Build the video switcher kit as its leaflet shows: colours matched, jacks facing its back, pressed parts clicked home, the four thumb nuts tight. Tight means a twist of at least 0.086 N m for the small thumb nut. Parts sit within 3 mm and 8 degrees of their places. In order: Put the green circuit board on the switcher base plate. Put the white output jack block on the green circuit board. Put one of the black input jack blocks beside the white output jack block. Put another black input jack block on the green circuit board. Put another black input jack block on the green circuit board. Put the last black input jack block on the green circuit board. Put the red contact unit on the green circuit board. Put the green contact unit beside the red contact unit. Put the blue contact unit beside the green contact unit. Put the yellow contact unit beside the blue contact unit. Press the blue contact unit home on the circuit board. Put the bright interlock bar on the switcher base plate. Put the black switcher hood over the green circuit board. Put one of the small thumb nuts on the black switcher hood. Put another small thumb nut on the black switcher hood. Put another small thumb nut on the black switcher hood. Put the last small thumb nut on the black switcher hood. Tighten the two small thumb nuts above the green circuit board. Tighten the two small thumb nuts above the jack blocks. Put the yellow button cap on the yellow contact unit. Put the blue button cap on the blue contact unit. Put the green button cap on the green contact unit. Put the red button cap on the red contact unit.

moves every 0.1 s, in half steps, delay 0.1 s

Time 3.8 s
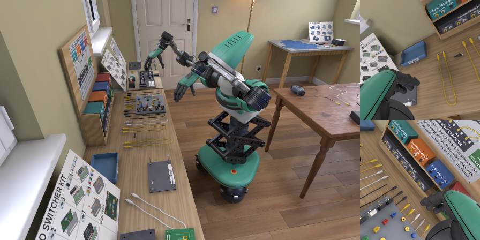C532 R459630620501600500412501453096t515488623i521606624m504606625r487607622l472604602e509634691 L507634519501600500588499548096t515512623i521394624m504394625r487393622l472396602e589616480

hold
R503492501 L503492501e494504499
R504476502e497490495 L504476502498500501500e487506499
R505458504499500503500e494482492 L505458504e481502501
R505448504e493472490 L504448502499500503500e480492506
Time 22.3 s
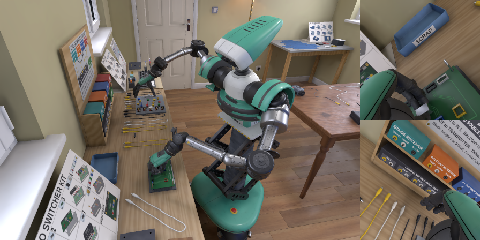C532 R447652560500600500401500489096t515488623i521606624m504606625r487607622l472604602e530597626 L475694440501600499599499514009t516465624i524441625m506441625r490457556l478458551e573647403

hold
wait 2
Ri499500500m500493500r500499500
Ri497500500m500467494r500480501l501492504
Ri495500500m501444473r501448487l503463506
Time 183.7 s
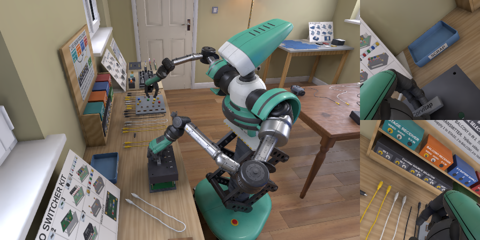C532 R457652559500600500400500504010t515529624i515565626m506544574r490540566l479539559e547605614 L474671439502600503599497514011t515465624i523440625m506440625r490458556l478459551e559640382

hold
hold
hold
L500498500
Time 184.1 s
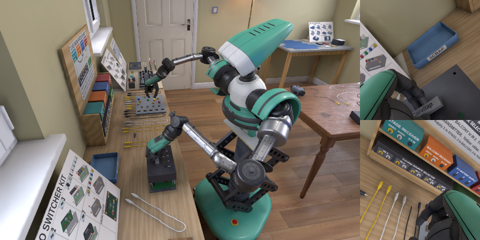C532 R457652559500600500400500504010t515529624i515565626m506544574r490540566l479539559e547605614 L473672440502600503599497515011t515465624i523440625m506440625r490458556l478459551e557641384

hold
L500504500
L500512500499498503500
L501518497
L502516499500500500500
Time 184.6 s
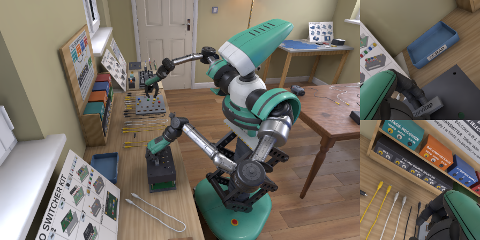C532 R457652559500600500400500504010t515529624i515565626m506544574r490540566l479539559e547605614 L473674440501600503599499516011t515465624i523440625m506440625r490458556l478459551e557642384

L500516500
L500516500
L500516500
L500516500
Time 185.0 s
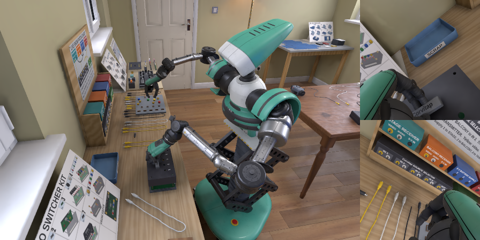C532 R457652559500600500400500504010t515529624i515565626m506544574r490540566l479539559e547605614 L473678440501600503599498516011t515465624i523440625m506440625r490458556l478459551e558643384

L500516500
L500516500t500481493e503500498
L500516500
L500514500
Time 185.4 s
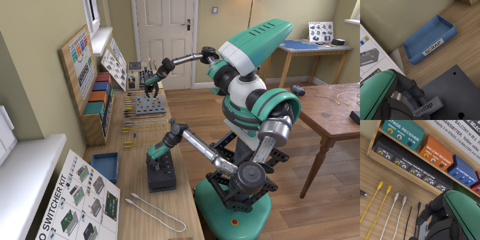C532 R457652559500600500400500504010t515529624i515565626m506544574r490540566l479539559e547605614 L473681440502600503599498516011t514465624i523440625m506440625r490458556l478459551e559644384

L502516499
L500514500
L500510500
hold
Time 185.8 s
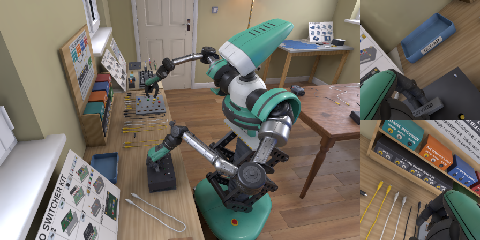C532 R458652559500600500400500504010t515529624i515565626m506544574r490540566l479539559e547605614 L473684440502600503599498516011t514466624i523440625m506440625r490458556l478459551e559645385

hold
hold
L502486499
L502474499
L500466500
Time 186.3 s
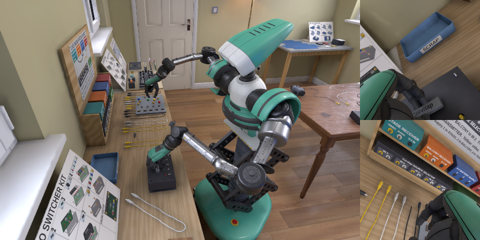C532 R457652559500600500400500504010t515529624i515565626m506544574r490540566l479539559e547605614 L473683440501600503599498516011t514466624i523440625m506440625r490458556l478459551e559644384

L500466500
L501464502
L501466502
L500468500
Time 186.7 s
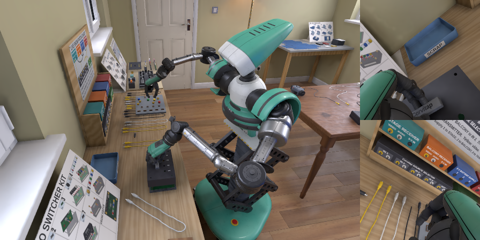C532 R457652559500600500400500504010t515529624i515565626m506544574r490540566l479539559e547605614 L473676440501600503599498516011t514466624i523440625m506440625r490458556l478459551e558642384

L500470500
hold
L501492502
hold
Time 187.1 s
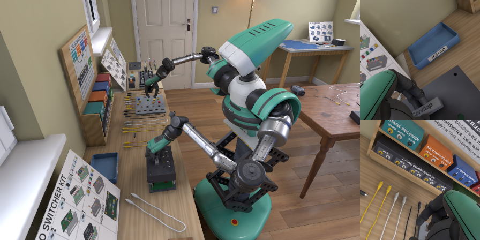C532 R457652559500600500400500504010t515529624i515565626m506544574r490540566l479539559e547605614 L473671440501600503599498516011t514466624i523440625m506440625r490458556l478459551e557641384

hold
L502502499502496499500
L502506499503494501500
L500512500
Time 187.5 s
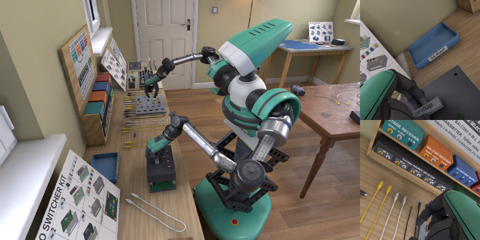C532 R457652559500600500400500504010t515529624i515565626m506544574r490540566l479539559e547605614 L473672440502600504598498517011t514466624i523440625m506440625r490458556l478459551e557641384

L500516500
L500516500t502481493i499509496
L500514500e503498498
L500514500
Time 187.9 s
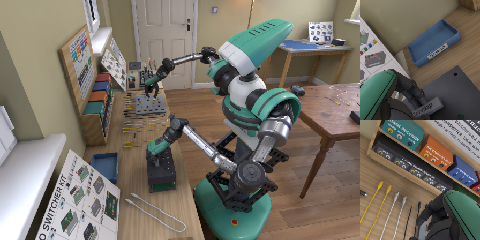C532 R457652559500600500400500504010t515529624i515565626m506544574r490540566l479539559e547605614 L473675440501600504598498518011t514466624i523440625m506440625r490458556l478459551e558643384

L502514499
L502516499
L500516500
L500516500
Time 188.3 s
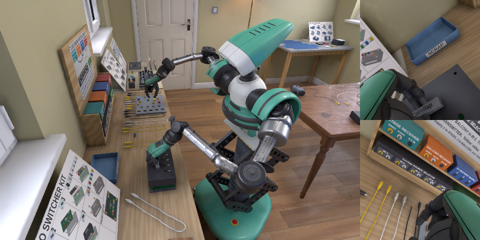C532 R457652559500600500400500504010t515529624i515565626m506544574r490540566l479539559e547605614 L473679440501600504598498518011t514466624i523440624m506440625r490458556l478459551e558643384

L501516502
L500514500
L500514500
L500514500
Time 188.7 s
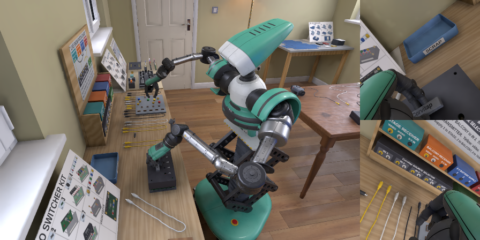C532 R457652559500600500400500504010t515529624i515565626m506544574r490540566l479539559e547605614 L473682440501600504598498518011t514466624i523440624m506440625r490458556l478459551e559645385

L500514500
L500508500
hold
hold
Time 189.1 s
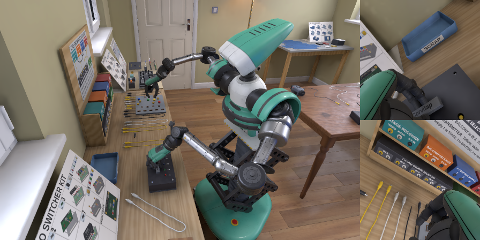C532 R457652559500600500400500504010t515529624i515565626m506544574r490540566l479539559e547605614 L473685440501600504598498518011t514466624i523440624m506440625r490458556l478459551e560646385

hold
L500506500
L500514500
hold
hold
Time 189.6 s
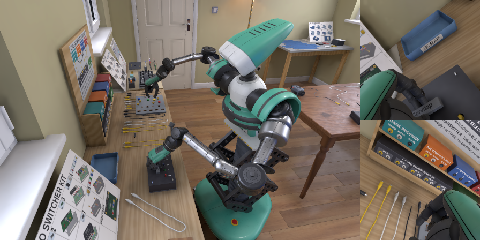C532 R457652559500600500400500504010t515529624i515565626m506544574r490540566l479539559e547605614 L473686440501600504598498518011t514466624i523440624m506440624r490458556l478459551e560646385

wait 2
Rt500495501i500506501m500500504
Rt500483502i502519502m499505522 Lt503480493i499508498
Rt500469501i505530501m498528544
Rt500466498i505531498m498548545
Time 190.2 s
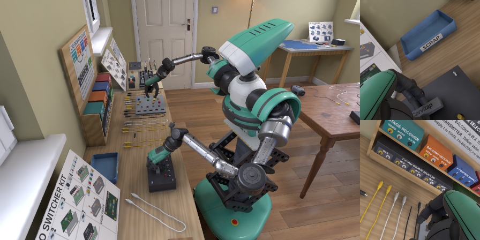C532 R457652559500600500400500504027t515519626i516578628m506545588r490540566l479539559e547605614 L473686440501600504598498518011t514466624i523440625m506440624r490458556l478459551e560646385

Rt500475497i506521497m500556527 L500502500
Rt500487497i505511497m502533507
Rm502519500
hold
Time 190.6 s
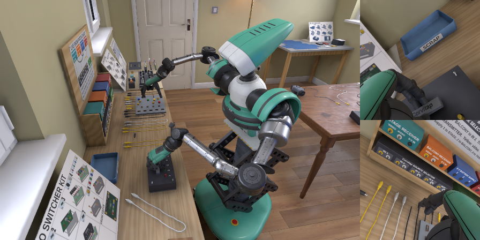C532 R457652559500600500400500504096t515489623i523603625m505600625r490540566l479539559e547605614 L473686440501600504598498518011t514466624i523440625m506440624r490458556l478459551e560646385

hold
Rt500502501i500501500m501500500 Lt503481493m499509497
Rt500511502i500496500m500494500 Lt501491498i500504499m500504499
Rt500516501i500490500m500488500 Lt500501500i500499500m501500500
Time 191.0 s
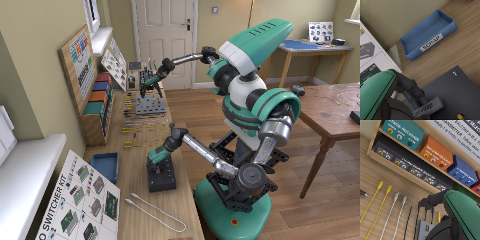C532 R457652559500600500400500504096t515491624i523601626m507604626r490540566l479539559e547605614 L473686440501600504598498518011t514466624i523440625m506440625r490458556l478459551e560646385

Ri500489500m500489500 Lm500499500
Rt500510500i500490500m500489500 Lt500501500i500498500m500498500
Rt500510500i500490500m500488500 Lt500501500i500498500m500498500
Rt500514500i500490500m500488500 Lt500503500i500497500m500496500
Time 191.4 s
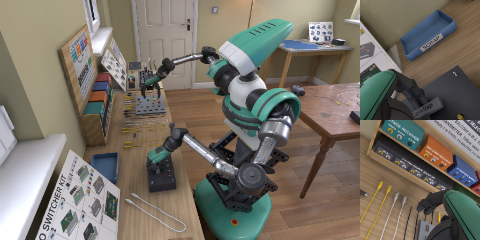C532 R457652559500600500400500504065t515508625i523587626m506589626r490540566l479539559e547605614 L473686440501600504598498518015t514468624i523438625m506438625r490458556l478459551e560646385

Rt500512500i500490500m500488500 Lt500506500i500496500m500494500r500502503l501502502
Rt500510500i500489500m500488500 Lt501507500m500494500r500502506l501502505
Rt500509500i500488500m500487500 Lt501507500m500495501r500502506l500501504
Rt500509500i500488500m500487500 Li500498500m500496501r500500503l500501503
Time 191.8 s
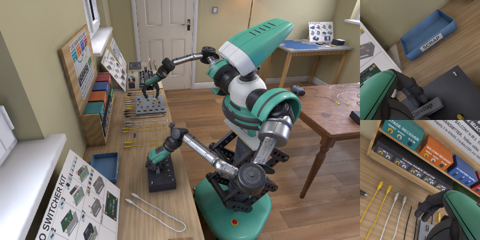C532 R457652559500600500400500504040t515520625i523575626m506576626r490540566l479539559e547605614 L473686440501600504598498518024t515473624i523435625m506433624r490460560l479461554e560646385

Rt500501499i500497499m500498499 Lr500500502l500500502
Rt501507498i500495498m500496498r500500499l500501499 Lt500499500m500499501r500500504l501501504
Rt500503500i500498500m500498500r500500501l500500501 Lt500494499i500502500m500501500r500500503l501500503
Rt500503500i500497500m500497500r500500501l500501500 Lt501487497i500506499m500504499r500499500l501500500
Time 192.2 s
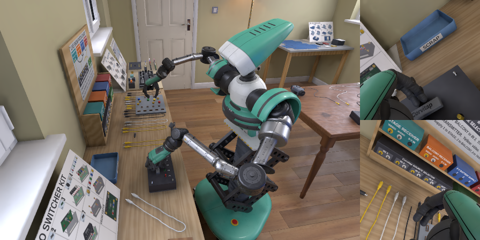C532 R457652559500600500400500504023t515528623i523566625m506567625r490540565l479539559e547605614 L473686440501600504598498518026t515474624i523433625m506433624r490460565l479461559e560646385

Rt500505499i500496500m500496499r500500498l500500498 Lt502481495i499509498m500508498r500500497l501500497
Rt500499500i501500500m500499500r500501500l501500500 Lt501485496r500500497l501500497
Rt500504500i500499500m500498500r500500499l501500500 Lt501491498m500504499r500500497l501500497
Rt500496501i500502500m500502501r500500501l500500502 L499498498t500495499i500502500m500501500r500500497
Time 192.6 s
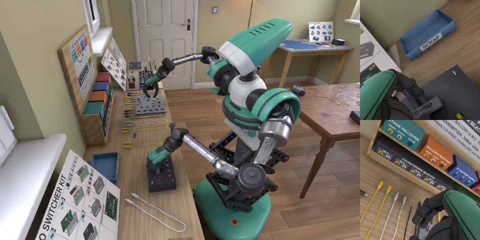C532 R458652559500600500400500504019t515530624i524564625m506564625r490541565l479539559e547605614 L473687440501600504598498518012t516465622i523439624m506438623r490460562l480461556e560646385

R492506513t500503500i499498500m500499500l500500501 L499484498t500499500i500501500m500499500l500500498
R479516534500496500500t500498500i500501500m500501500r500500501 L501460494t500501500i500499500m500498501r500500497l500499498
R465528558500494500500 L510444476500496500500t500501500m500498501r500499498
R456536577500492500500 L523444445500490500500t500502501i501496501m500498501r499498499l500499500
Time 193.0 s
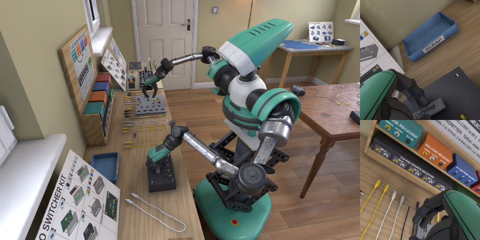C532 R455654563500600500400500502019t515530624i523564625m506565625r490540566l479539560e548604614 L473682439501600504598498519014t516467623i523438624m506437624r490460559l479460553e560645384

R450542586498492501500 L535458420499486498500t499507502i501495501m500497501r499499505l500501506e547470455
R448544590498492501500 L540468407497484499500l500501505e560468453
R446544591501490502500 L541472401498484501500e568472458
R446542591501490502500 L542472403500484500500t500501500r500500502l500500502e570468461
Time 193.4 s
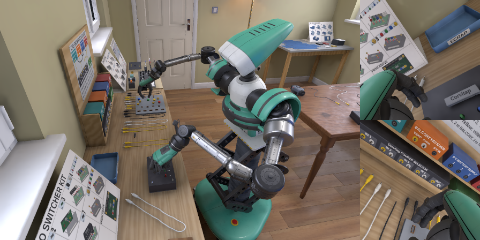C532 R444663581501600499400501496021t515529624i524565625m506565625r490540566l479539560e547605614 L481673422500600503596499529024t515473625i524433625m506434625r490459563l479461558e569639376

R446544591501492502500 L545474403499482498500r500500502
R447544592501492502500 L547472407499482498500
R446546591501492502500 L554474409499484498500r500501501
R448546590501492502500 L558474411499484498500
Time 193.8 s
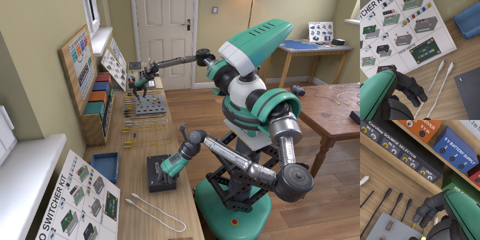C532 R431674603501600499401501488021t515529624i524565625m506565625r490540566l479539560e537610612 L492667400500600503591499542025t515473624i524433625m506433625r490459565l478461559e589631368

R458552573501492502500 L562472414497482499500
R471560549 L567472417497482499500
R484562526 L572472421499484498500
R492556510 L575474426499484498500
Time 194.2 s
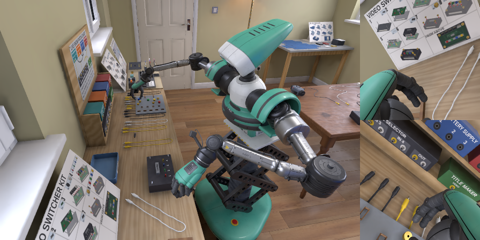C532 R425686615501600499401500485021t515529624i524565625m506565625r490540566l479539560e528615608 L506661382500600501585499553025t515473624i524433625m506433625r490460566l478461559e608620366

R498538501 L579474428499482498500
R502516499500500500500 L580474430500482500500
L580474433500484500500
L578476437499484498500e577446541
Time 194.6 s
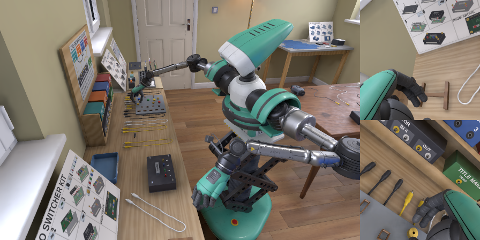C532 R424691615500600499401500485021t515529624i524565625m506565625r490540566l479539560e526616608 L520656369499600501578500562025t515473624i524433625m506433625r490460566l478461559e623608370

L565478446499486498500e559464537
L549484459500490500500
L529492475499494498500
L512496489
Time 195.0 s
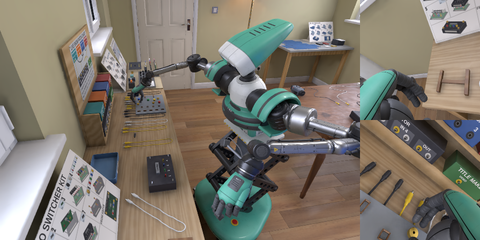C532 R425691615500600499401500485021t515529624i524565625m506565625r490540566l479539560e526616608 L534652358500600500572500569025t515473624i524433625m506433625r490460566l478461559e637598379

hold
hold
hold
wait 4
R499508503
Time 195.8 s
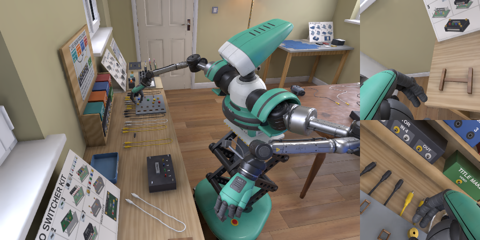C532 R424691615500600499401500485021t515529624i524565625m506565625r490540566l479539560e526616608 L534652358500600500572500569025t515473624i524433625m506433625r490460566l478461559e637598379

R501516504501498502500
R501518504
R499516503
hold
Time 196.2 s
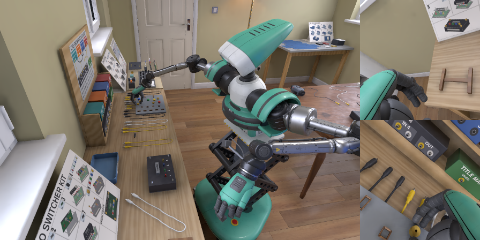C532 R424694615500600500401500484021t515529624i524565625m506565625r490540566l479539560e525617607 L534652358500600500572500569025t515473624i524433625m506433625r490460566l478461559e637598379

hold
hold
Rt500504500i500496500m500496500
hold
Rm500496500
